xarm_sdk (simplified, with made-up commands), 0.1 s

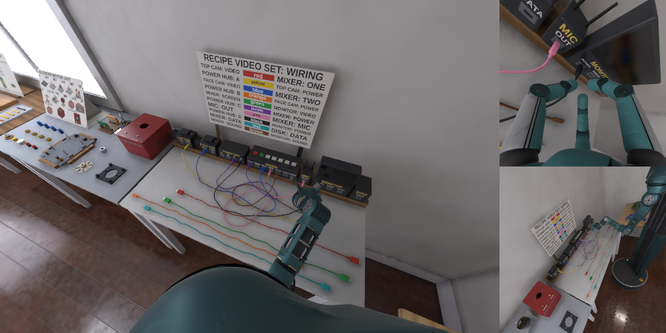R 429 -422 113, 42 -74 -53, -61 -65 44, 20, tips 0 -18 152, 16 9 152, -16 9 153. Base. Head -18 50. Camera 103 -23 794, 61 -20 -76, -30 -95 0
arm.set_servo_cartesian([428.7, -421.7, 113.0, 140.0, -46.7, -11.7])
arm.set_gripper_position(113)
arm.move_thumb(0.0, -18.3, 152.1)
arm.move_index(15.5, 9.0, 152.0)
arm.move_middle(-15.8, 9.1, 152.6)
base.move(0.0, 0.0, 0.0)
head.move(-17.7, 49.8)

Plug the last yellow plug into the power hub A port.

arm.set_servo_cartesian([422.1, -408.3, 108.6, 140.0, -45.9, -20.7])
arm.set_gripper_position(116)
arm.move_thumb(0.0, -17.7, 152.3)
arm.move_index(15.1, 8.9, 151.9)
arm.move_middle(-15.9, 9.6, 152.7)
